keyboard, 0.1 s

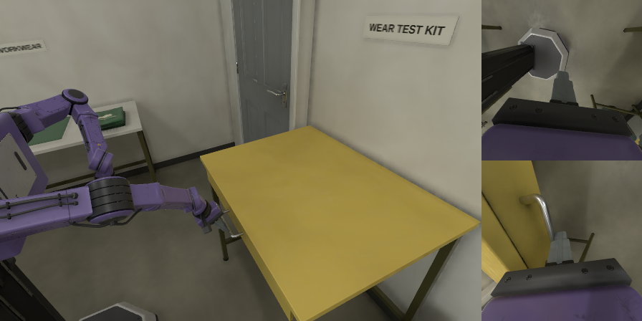R -127 742 697, 44 88 20, -80 48 -36, 0. L -571 655 757, -13 99 -6, 91 14 40, 0. Base. Camera 1502, -4 53 85, 100 8 0

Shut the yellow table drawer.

R> d2 w1
